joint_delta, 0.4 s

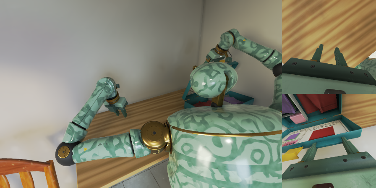R joints 150 38 -84 87 -112 108 -6, 631 -166 314, 50 23 -83, -42 91 0, 80. L joints 146 101 -79 132 159 -130 59, 398 395 153, 34 -16 -93, -42 -91 0, 38. Torso joints 87. Base. Camera -247 271 544, 92 1 -40, -2 -100 -8

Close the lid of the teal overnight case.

R507574502617512532519494 L500500500500500500501500 B500500500
